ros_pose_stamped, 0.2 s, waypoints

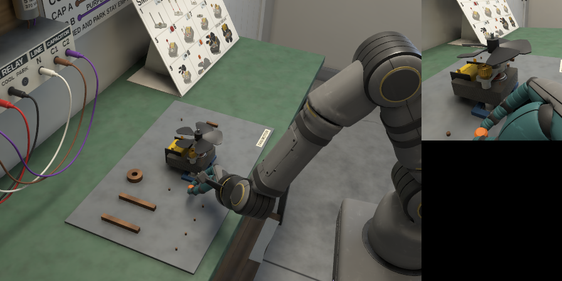R 493 -22 903, 74 -3 -67, -5 -100 -1, 4, tips 12 27 104, 13 49 106, 6 37 56. Base. Camera 296 652 1608, 18 -75 -63, -96 -26 3
pose: {position: {x: 0.4929, y: -0.0219, z: 0.9029}, orientation: {x: 0.914, y: -0.024, z: 0.406, w: 0.006}}
gripper: {position: 0.0035}
thumb: {thumb_x: 0.0123, thumb_y: 0.0268, thumb_z: 0.1044}
index: {index_x: 0.0133, index_y: 0.0487, index_z: 0.1055}
middle: {middle_x: 0.0057, middle_y: 0.0372, middle_z: 0.0564}
base: {forward: 0.0000, left: 0.0000, turn_left: 0.000}

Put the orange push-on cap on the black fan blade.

pose: {position: {x: 0.4818, y: -0.0234, z: 0.9589}, orientation: {x: 0.914, y: -0.024, z: 0.405, w: 0.007}}
gripper: {position: 0.0000}
thumb: {thumb_x: 0.0128, thumb_y: 0.0333, thumb_z: 0.1026}
index: {index_x: 0.0142, index_y: 0.0421, index_z: 0.1036}
middle: {middle_x: 0.0056, middle_y: 0.0370, middle_z: 0.0567}
base: {forward: 0.0000, left: -0.0001, turn_left: 0.000}
